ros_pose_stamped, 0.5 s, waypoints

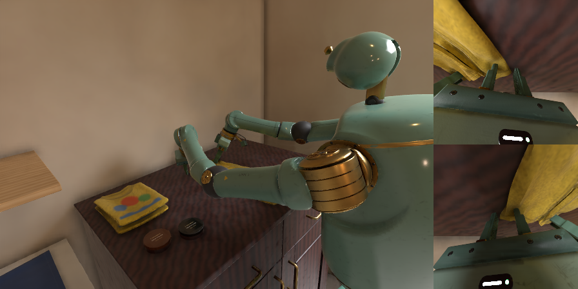R 718 -56 18, 34 29 -90, -57 82 5, 35. L 716 98 18, 34 -29 -90, 57 82 -5, 34. Base. Camera -73 672 487, 69 -64 -35, -70 -72 -6
right_pose: {position: {x: 0.7184, y: -0.0558, z: 0.0179}, orientation: {x: -0.286, y: 0.931, z: 0.090, w: 0.210}}
right_gripper: {position: 0.0346}
left_pose: {position: {x: 0.7161, y: 0.0983, z: 0.0178}, orientation: {x: 0.287, y: 0.930, z: -0.091, w: 0.209}}
left_gripper: {position: 0.0341}
base: {forward: 0.0000, left: 0.0000, turn_left: 0.000}

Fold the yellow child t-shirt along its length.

right_pose: {position: {x: 0.7147, y: -0.0508, z: 0.0161}, orientation: {x: -0.286, y: 0.931, z: 0.090, w: 0.210}}
right_gripper: {position: 0.0272}
left_pose: {position: {x: 0.7121, y: 0.0930, z: 0.0163}, orientation: {x: 0.287, y: 0.930, z: -0.092, w: 0.209}}
left_gripper: {position: 0.0251}
base: {forward: -0.0001, left: 0.0000, turn_left: 0.000}
